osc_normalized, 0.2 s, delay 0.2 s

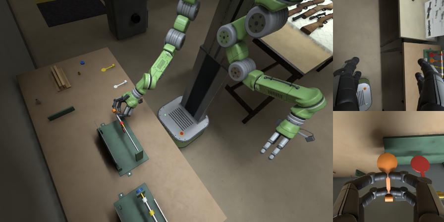R 647 -46 95, 78 -7 -63, 10 99 1, 1, tips 18 -10 130, 18 8 130, -18 10 130, -18 -10 130. L 218 589 260, 43 27 -86, 90 -13 41, 126, tips 18 74 147, 18 -74 147, -18 -74 147, -18 74 147. Base. Camera 806 427 948, -40 -33 -86, -77 62 12

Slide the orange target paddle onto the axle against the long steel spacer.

[0.000, 0.025, 0.001, 0.000, 0.000, 0.000, 1.00, 0.000, 0.000, 0.000, 0.000, 0.000, 0.000, 0.000, 0.000, 0.000, 0.000, 0.000, 0.000, 0.000, 0.000, 0.000, 0.000, 0.000, 0.000, -1.00, 0.000, 0.000, 0.000, 0.000, 0.000, 0.000, 0.000, 0.000, 0.000, 0.000, 0.000, 0.000, 0.000, 0.000, 0.000]
